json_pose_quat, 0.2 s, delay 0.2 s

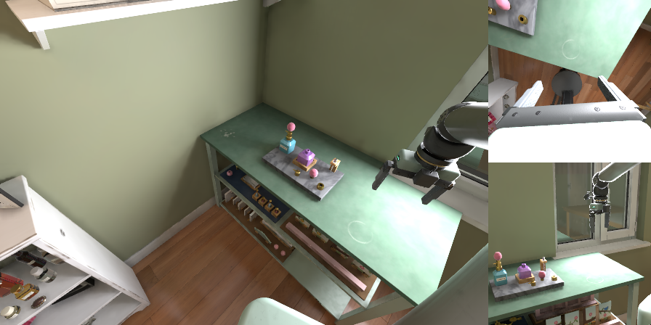R 471 -77 294, 0 0 -100, 0 -100 0, 110. Base. Camera 7 183 744, 64 27 -72, 39 -92 0
{"arm": {"position": [0.471, -0.077, 0.294], "rotation": [0.001, 1.000, 0.000, -0.001], "gripper": 0.110}, "base": [0.000, 0.000, 0.000]}

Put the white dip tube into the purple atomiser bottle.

{"arm": {"position": [0.471, -0.079, 0.295], "rotation": [0.000, 1.000, 0.000, 0.000]}, "base": [0.027, -0.011, 0.116]}
